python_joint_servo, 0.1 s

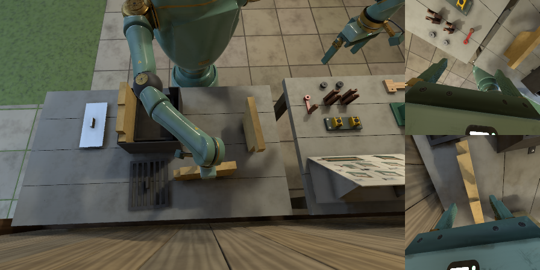R joints 103 15 -79 40 -140 120 89, 684 -206 922, -1 -1 -100, -96 27 0, 75. L joints 135 52 -98 83 162 -141 87, 531 350 1100, 0 0 -100, 0 -100 0, 110. Torso joints 220. Base. Camera 813 -272 1645, -32 13 -94, 37 93 0
right.servo_j([1.804, 0.267, -1.385, 0.705, -2.439, 2.099, 1.560])
right.gripper.move(0.075)
left.servo_j([2.359, 0.913, -1.709, 1.451, 2.826, -2.455, 1.517])
left.gripper.move(0.110)
torso.move(0.220)
base.move(0.000, 0.000, 0.000)

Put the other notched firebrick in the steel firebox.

right.servo_j([1.784, 0.269, -1.379, 0.710, -2.440, 2.079, 1.573])
left.servo_j([2.359, 0.912, -1.709, 1.450, 2.826, -2.455, 1.517])
